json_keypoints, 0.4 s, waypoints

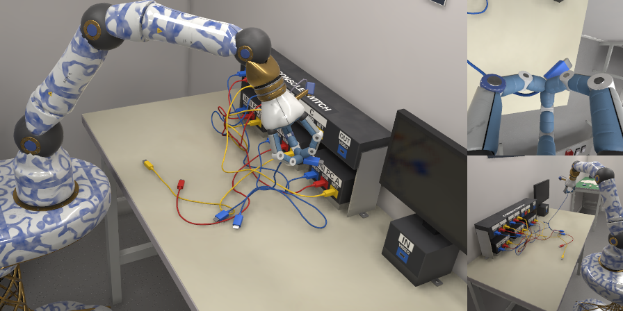R 493 -454 293, 34 -39 -86, -37 -89 26, 0, tips 0 -7 133, 7 4 129, -7 7 133. Base. Camera -131 -1223 909, 43 72 -53, 88 -47 7
{"arm": {"points": [452.7, -407.7, 396.2, 496.8, -444.8, 290.5, 489.4, -463.0, 295.8], "thumb": [0.0, -6.6, 132.9], "index": [6.9, 4.3, 129.3], "middle": [-6.6, 7.2, 133.3]}, "base": [0.0, 0.0, 0.000]}

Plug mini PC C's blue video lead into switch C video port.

{"arm": {"points": [463.6, -329.1, 389.5, 517.7, -346.4, 283.3, 517.7, -365.7, 288.4], "thumb": [0.0, 4.1, 124.9], "index": [-0.8, -0.8, 123.3], "middle": [6.3, -4.0, 121.2]}, "base": [0.1, 0.0, 0.000]}
